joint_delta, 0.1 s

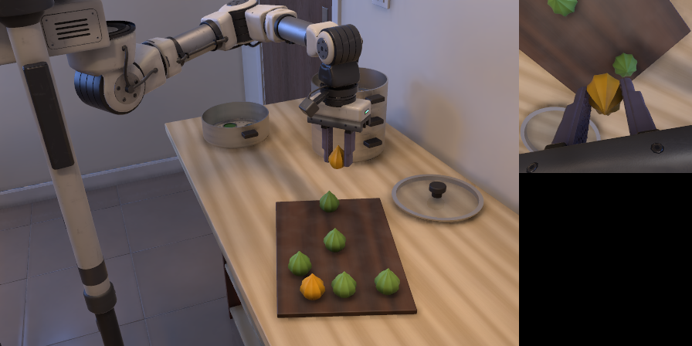R joints -25 97 84 115 81 92 58, 610 -241 151, 0 -1 -100, -52 85 -1, 32. Torso joints 668. Base. Camera 94 -1033 644, 35 80 -48, 90 -43 -6

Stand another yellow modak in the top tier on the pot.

R432506475489483522598498 B500500500
